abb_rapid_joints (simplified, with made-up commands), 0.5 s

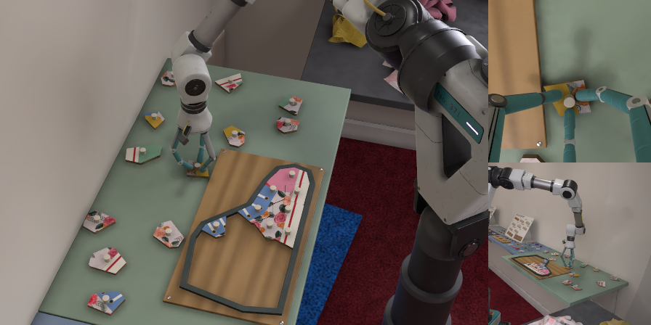R joints 49 89 -102 82 -82 38 -119, 270 -601 23, 0 0 -100, 33 -95 0, 21, tips 0 -18 199, 14 8 199, -14 8 199. Torso joints 539. Base. Camera 714 613 1420, -29 -61 -73, -91 42 1
MoveAbsJ [48.8,88.6,-101.8,81.9,-81.7,37.6,-119.4], v10, fine, tool0;
g_MoveTo 21.0;
Set_thumb [0.0,-17.6,199.1];
Set_index [14.2,8.2,199.1];
Set_middle [-14.4,8.3,199.0];
Set_torso [539.2];
Set_base [0.0,0.0,0.0];

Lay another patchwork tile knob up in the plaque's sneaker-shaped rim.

MoveAbsJ [48.7,88.4,-101.8,81.8,-81.7,37.3,-119.4], v10, fine, tool0;
g_MoveTo 13.3;
Set_thumb [0.0,-13.1,199.7];
Set_index [11.4,6.5,199.4];
Set_middle [-10.9,6.6,199.4];
